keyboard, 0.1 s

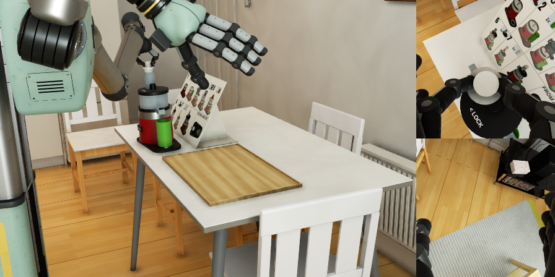R 21 153 878, 66 74 12, 56 -38 -74, 126, tips 0 -75 145, 23 74 147, 0 74 147, -23 74 147. L -272 339 2213, 14 79 60, 98 -1 -21, 20, tips 0 20 144, 23 -78 145, 0 -18 147, -23 -78 145. Base. Camera 680, -1 30 96, 100 5 0

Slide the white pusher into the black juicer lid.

L> f3 x15
